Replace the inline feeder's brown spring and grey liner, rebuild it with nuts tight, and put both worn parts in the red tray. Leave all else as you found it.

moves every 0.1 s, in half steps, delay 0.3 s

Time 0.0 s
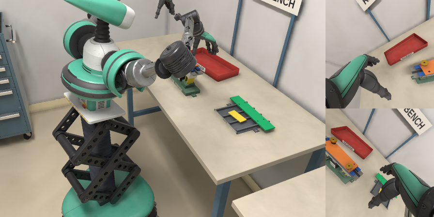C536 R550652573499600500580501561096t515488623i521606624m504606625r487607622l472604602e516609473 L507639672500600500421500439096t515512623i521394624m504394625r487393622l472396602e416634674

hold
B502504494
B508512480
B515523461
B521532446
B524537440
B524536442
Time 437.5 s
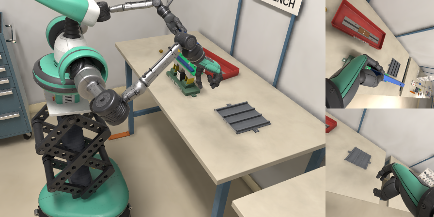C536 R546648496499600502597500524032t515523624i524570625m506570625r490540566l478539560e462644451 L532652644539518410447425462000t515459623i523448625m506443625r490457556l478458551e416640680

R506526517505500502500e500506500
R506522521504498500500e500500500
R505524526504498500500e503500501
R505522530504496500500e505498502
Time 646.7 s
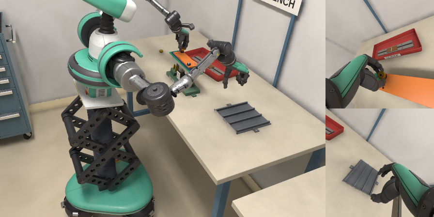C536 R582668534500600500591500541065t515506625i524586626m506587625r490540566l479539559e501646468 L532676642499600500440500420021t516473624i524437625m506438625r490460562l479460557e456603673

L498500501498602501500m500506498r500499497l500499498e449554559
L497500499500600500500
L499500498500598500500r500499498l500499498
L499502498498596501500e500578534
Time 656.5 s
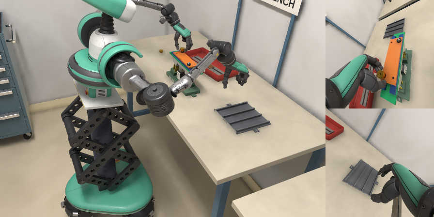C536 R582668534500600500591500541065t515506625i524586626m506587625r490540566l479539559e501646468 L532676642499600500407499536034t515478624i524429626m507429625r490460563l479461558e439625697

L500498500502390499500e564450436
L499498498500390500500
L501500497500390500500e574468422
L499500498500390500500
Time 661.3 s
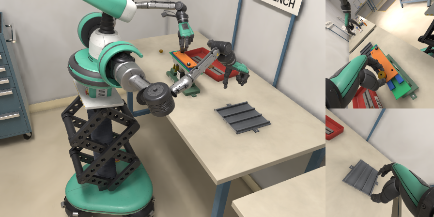C536 R582668534500600500591500541065t515506625i524586626m506587625r490540566l479539559e501646468 L532676641500600500471500596018t516472624i525438626m506439625r490457556l478458551e451635694

L499500498501520502500
L499500498502530499500
L497500499500538500500
L498500501500540500500e529500481
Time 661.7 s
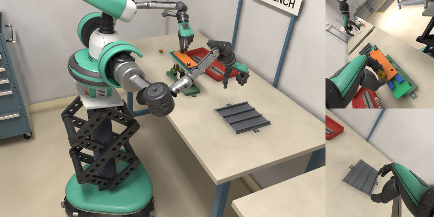C536 R582668534500600500591500541065t515506625i524586626m506587625r490540566l479539559e501646468 L532676641500600500476500597017t515472624i525439626m504440625r490457556l478458551e452635694

L500500500500542500500
L500500500502544499500
L498500501500536500500t500466485i496521491m501513493
hold
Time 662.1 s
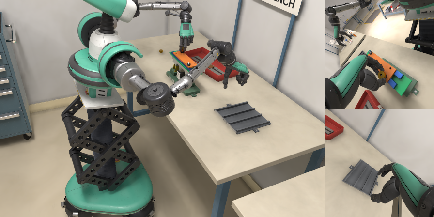C536 R582668534500600500591500541065t515506625i524586626m506587625r490540566l479539559e501646468 L532676641500600500502500600017t516472624i525438626m504440625r490457556l478458551e457636691

L498500501500506500500
hold
Lt500468487i495520492m500512495
L498498501t499484496i497510497m500506498
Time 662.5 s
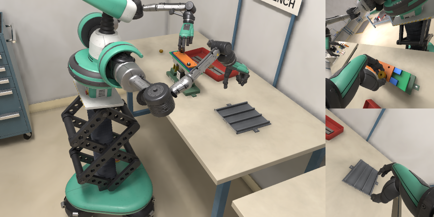C536 R582668534500600500591500541065t515506625i524586626m506587625r490540566l479539559e501646468 L532676641500600500521500598017t517472624i526439626m505440625r490457556l478458551e463637687

Lt501500500i500499500m500501500
L498498501t500501500m500499500
L498498501t500501499i500499499m500499499
Lt500501499i500498499m500498499
Lt500502500i500497500m500497500
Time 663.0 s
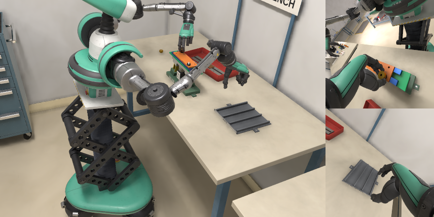C536 R582668534500600500591500541065t515506625i524586626m506587625r490540566l479539559e501646468 L532676641500600500522500598020t517474625i525437626m505439626r490457556l478458551e463637687

Lt499507500i499490500m500490500r500501502l500500502
Lt499505500i499492500m501490500r500502506l501502505
Lt499502500m501494500r500501505l501503506
Li499499500r500503504l500501503
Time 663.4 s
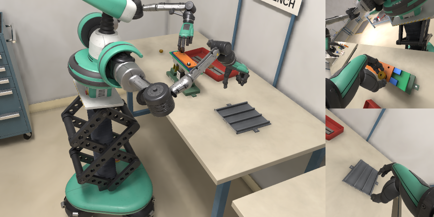C536 R582668534500600500591500541065t515506625i524586626m506587625r490540566l479539559e501646468 L532676641500600500522500598026t516476624i526435626m505436625r490457556l478458551e463637687

Lr500502504l500500502
L500498500t500499500l500500502
L500490500
L500476500r500499502
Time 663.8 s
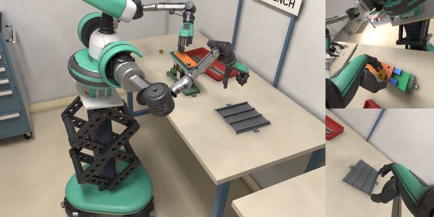C536 R582668534500600500591500541065t515506625i524586626m506587625r490540566l479539559e501646468 L532676641500600500522500598037t515479624i524428625m506428625r490460562l478460556e463637687

L498464501500498500500l501500501
L498458505500494500500e496480500
L494462517500484500500e480476509
L490474529500472500500l500501501e466486523
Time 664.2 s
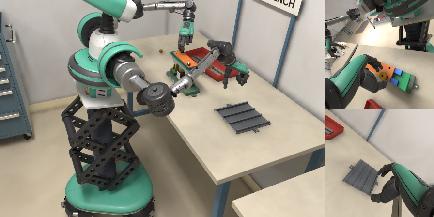C536 R582668534500600500591500541065t515506625i524586626m506587625r490540566l479539559e501646468 L532673641500600500522500598036t515479624i524428626m506428625r490460565l478460558e463636686

L486482537500464500500e456494531
L484496542500462500500e451504535
Re500500500 L486494543500460500500e446498533
L485500542500460500500
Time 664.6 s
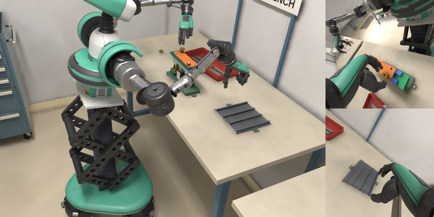C536 R582668534500600500591500541065t515506625i524586626m506587625r490540566l479539559e501645468 L531666645500600500508500600036t515479624i524428626m506428625r490460566l479461559e459632688

L487498539500460500500
L483506540500460500500
L486504543500460500500
L488506543500460500500
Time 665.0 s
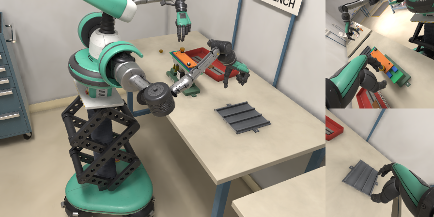C536 R582668534500600500591500541065t515506625i524586626m506587625r490540566l479539559e501646468 L528665654500600500479500598036t515479624i524428626m506428625r490460566l478461560e448632695

L487506541500460500500
L485506542500460500500e445500512
L485506542500462500500
L485508542500462500500
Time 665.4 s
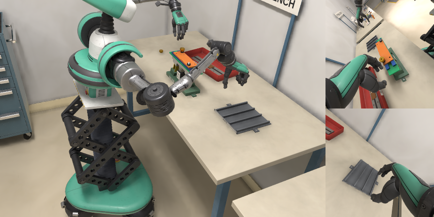C536 R582668534500600500591500541065t515506625i524586626m506587625r490540566l479539559e501646468 L525667663500600500452500588036t515479624i524428626m506428625r490460566l478461560e438634700

L485510542500460500500
L485510542500460500500
L485510542500460500500
L487510541500460500500
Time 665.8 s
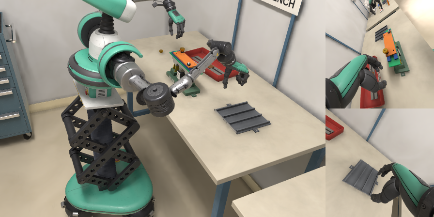C536 R582668534500600500591500541065t515506625i524586626m506587625r490540566l479539559e501646468 L522669671500600500429500571036t515479624i524428626m506428625r490460566l478461560e428635702

L487512541500460500500
L485512542502462499500
L485512542502460499500
L485512540500460500500
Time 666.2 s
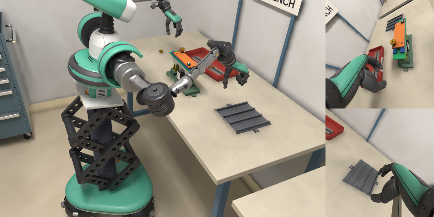C536 R582668534500600500591500541065t515506625i524586626m506587625r490540566l479539559e501646468 L519671680500600499412500548036t515479624i524428626m506428625r490460566l478461560e419637703

L487514541500460500500
L487516541500460500500
L485516542500460500500
L485518542500460500500
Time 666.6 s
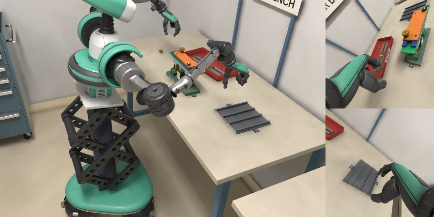C536 R582668534500600500591500541065t515506625i524586626m506587625r490540566l479539559e501646468 L516674688500600499402500521036t515479624i524428626m506428625r490460566l478461560e412639704

L485518542500462500500e479504495
L487518541500462500500e483502495
L485518542502460499500e486504497
L485522542501460502500e489508500
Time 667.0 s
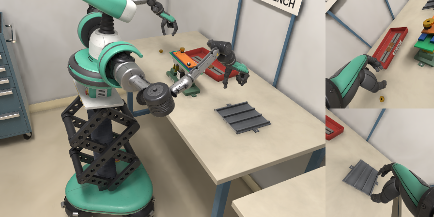C536 R582668534500600500591500541065t515506625i524586626m506587625r490540566l479539559e501646468 L513677697500600499400500492036t515479624i524428626m506428625r490460566l478461560e407641703

L487522541501460502500e493506498
L487524541500460500500e496504500
L485526542502460499500
L485526542500460500500
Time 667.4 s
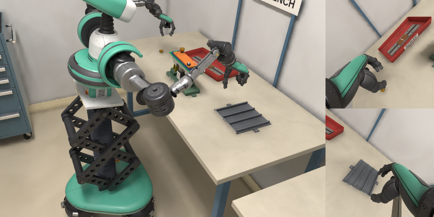C536 R582668534500600500591500541065t515506625i524586626m506587625r490540566l479539559e501646468 L510681706500600499406500465036t515479624i524428626m506428625r490460566l478461560e403642703

L485530542500460500500
L487534541500460500500
L487538541501460502500
L487542541501460502500
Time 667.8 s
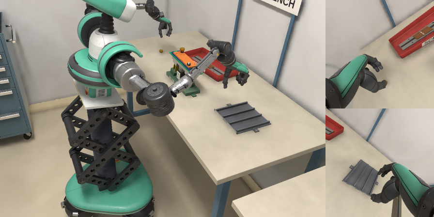C536 R582668534500600500591500541065t515506625i524586626m506587625r490540566l479539559e501646468 L507687714500600499420499439036t515479624i524428626m506428625r490460566l478461560e402643703

L487552541502462499500
L487566539502464499500
L490568529500470500500
L494562517500482500500
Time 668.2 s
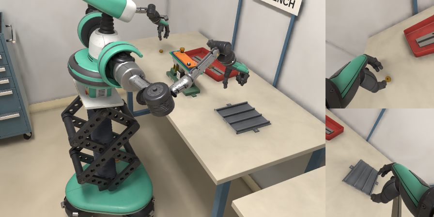C536 R582668534500600500591500541065t515506625i524586626m506587625r490540566l479539559e501646468 L505695723500600499441499419036t515479624i524428626m506428625r490460566l478461560e404644703

L498546507500492500500
L499530503
L500512500
L500504500
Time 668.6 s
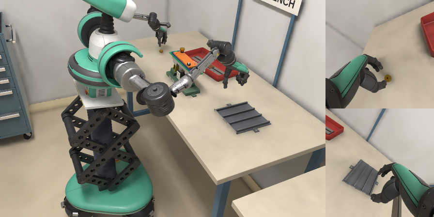C536 R582668534500600500591500541065t515506625i524586626m506587625r490540566l479539559e501646468 L503709728500600499456499410036t515479624i524428626m506428625r490460566l478461560e407646704

hold
hold
hold
L499512496
L496526495502500499500e503496501
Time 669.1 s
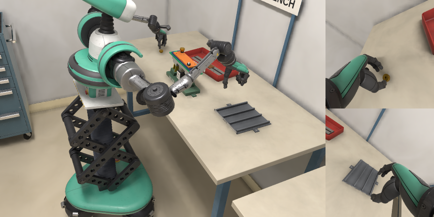C536 R582668534500600500591500541065t515506625i524586626m506587625r490540566l479539559e501646468 L503712728500600499456499410036t515479624i524428626m506428625r490460566l478461560e408647704

L496536495
L499532498
L499524498
L500512500
L500506500
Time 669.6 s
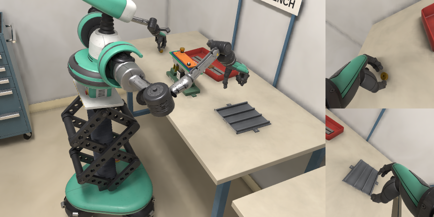C536 R582668534500600500591500541065t515506625i524586626m506587625r490540566l479539559e501646468 L502716728500600500456500410036t515479624i524428626m506428625r490460566l478461560e408646704

hold
hold
hold
Lt500496500i500506500m500505500
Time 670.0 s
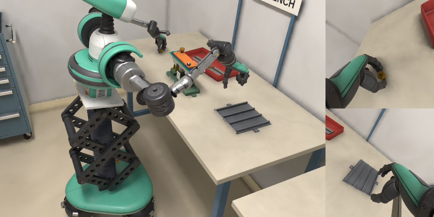C536 R582668534500600500591500541065t515506625i524586626m506587625r490540566l479539559e501646468 L502720728500600500456500410036t515479624i524428626m506428625r490460566l478461560e409647704

hold
Lt499496500i500506500m500505500
Lt499496500i500506500m500505500
Li500506500m500505500
Lt500496500i500506500m500505500
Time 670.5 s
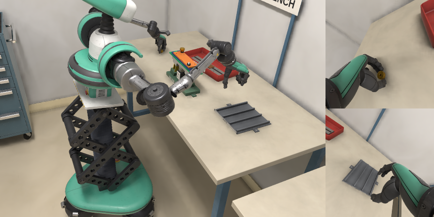C536 R582668534500600500591500541065t515506625i524586626m506587625r490540566l479539559e501646468 L502720728500600500456500410028t516475624i524433626m506432625r490460566l478461560e409647704

Lt500498499i499502499m500501499
Lt501492498i499503498m500502498r500500499l501500499
Lt502487497i499504498m500504498r500500497l501500497
Lt502487497i499506498m500505498
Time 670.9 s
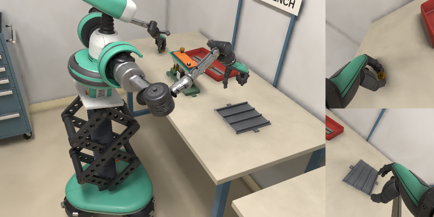C536 R582668534500600500591500541065t515506625i524586626m506587625r490540566l479539559e501646468 L502720728500600500456500410022t515474625i524438626m506437626r490460566l478461560e409647704

L500498500m500506498r500500497l501500497
Lt501488497i499507498r500500497l501499497
hold
Lr500500497l500500498
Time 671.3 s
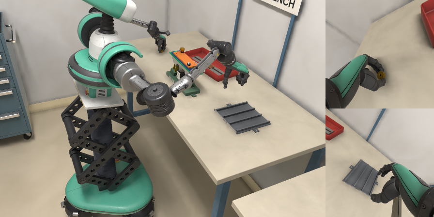C536 R582668534500600500591500541065t515506625i524586626m506587625r490540566l479539559e501646468 L502720728500600500456500410020t515472624i524437625m507436625r490460563l479461557e409647704

Lr500499497l500500498
L500492500
L500478500
L499460498r500499498l500499499
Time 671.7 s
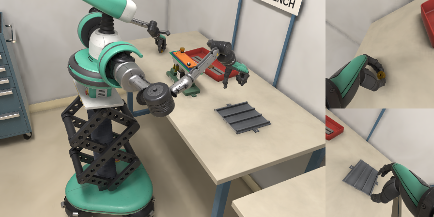C536 R582668534500600500591500541065t515506625i524586626m506587625r490540566l479539559e501646468 L502720728500600500456500410020t515472624i524438625m507436625r490460560l479460554e409647704

L500444494500498500500
L505426479500496500500
L512414457500492500500r499499499l500499499
L517412436500490500500
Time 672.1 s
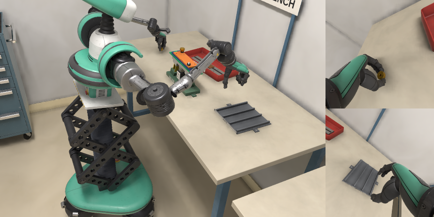C536 R582668534500600500591500541065t515506625i524586626m506587625r490540566l479539559e501646468 L502714727500600500457500410020t515472624i524438625m507436625r490459557l479460552e408647704

L523420423499486503500
L525428416499484503500e554466502
L526436409500484500500e560462495
L527442405500484500500e569460492
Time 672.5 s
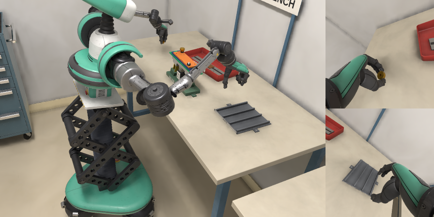C536 R582668534500600500591500541065t515506625i524586626m506587625r490540566l479539559e501646468 L505697718501600501462501407020t515472624i524438625m507436625r490458556l478459551e409644704

L527448400498482501500e576460487
L529450400498482501500e584460480
L531454399501482502500e587462475
L530458397501482502500e589460465
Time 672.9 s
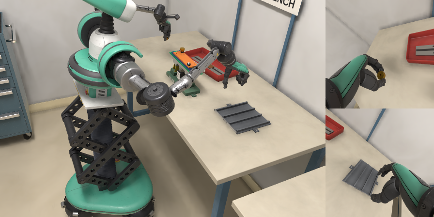C536 R582668534500600500591500541065t515506625i524586626m506587625r490540566l479539559e501646468 L511684699500600500473500404020t515472624i524438625m507436625r490458556l478459551e421637703

L530460395498482501500e583442453
L530464395498482501500e577426438
L530462397500482500500e570414423
L530468395500482500500e566418412
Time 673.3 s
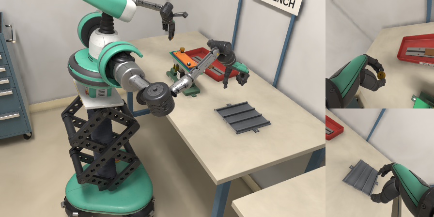C536 R582668534500600500591500541065t515506625i524586626m506587625r490540566l479539559e501646468 L517675678500600500486500401020t515472624i524438625m507436625r490458556l478459551e438628698

L529472393500482500500e560424401
L531474393498482501500e553430389
L532476395498482501500e546442383
L532480395500482500500e547468391
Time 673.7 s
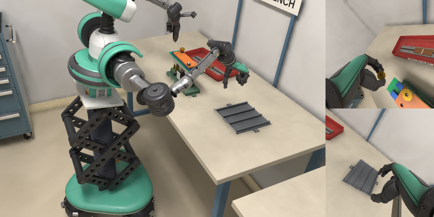C536 R582668534500600500591500541065t515506625i524586626m506587625r490540566l479539559e501646468 L524668657500600500500500400020t515472624i524438625m507436625r490458556l478459551e453612683

L531482393499480498500e551494402
L530488391497480499500e560522414
L530494391498482501500e566548425
L532506395500482500500e560554418
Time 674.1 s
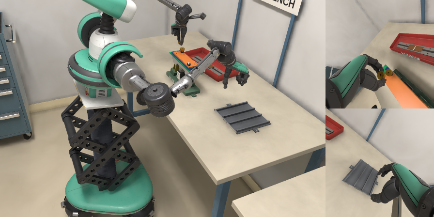C536 R582668534500600500591500541065t515506625i524586626m506587625r490540566l479539559e501646468 L530664635500600501513501401020t515472624i524438625m507436625r490458556l478459551e464601660

L529518400500482500500e541542404
L522530421499486498500e527532418
L513536455e519530459
L505536483499498498500e514526493
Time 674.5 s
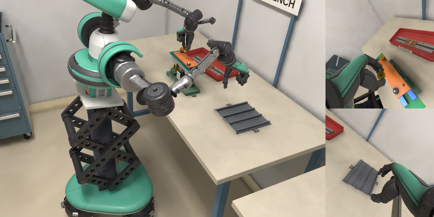C536 R582668534500600500591500541065t515506625i524586626m506587625r490540566l479539559e501646468 L537663613500600500527500404020t515472624i524438625m507436625r490458556l478459551e477608642

L502526499e512520504
L501512502
hold
hold
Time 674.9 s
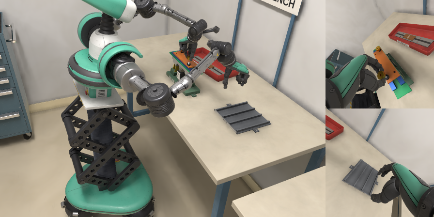C536 R582668534500600500591500541065t515506625i524586626m506587625r490540566l479539559e501646468 L539671604500600500532500405020t515472624i524438625m507436625r490458556l478459551e482615631

hold
Lt500487497i499505499r500499499
hold
hold
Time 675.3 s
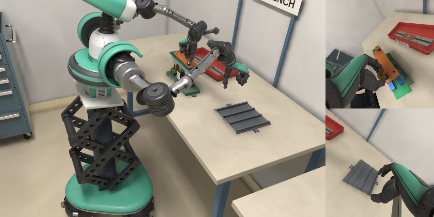C536 R582668534500600500591500541065t515506625i524586626m506587625r490540566l479539559e501646468 L540672604500600500532500405020t515472624i524438625m507436625r490458556l478459551e482616632

hold
L498500501
L498502501
L498506501
L499508503
